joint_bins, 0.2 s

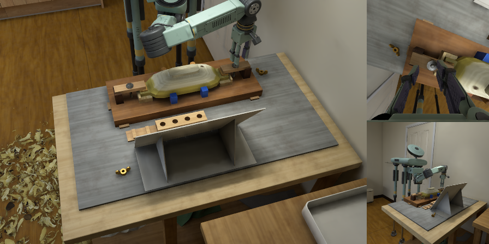R joints 29 110 -65 123 -59 98 81, 498 217 159, 0 0 -100, 33 -94 0, 41. Torso joints 580. Base. Camera 1520 -328 1120, -60 18 -78, 28 96 1

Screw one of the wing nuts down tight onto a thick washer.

118 121 131 124 124 137 85 90 128 128 128 128
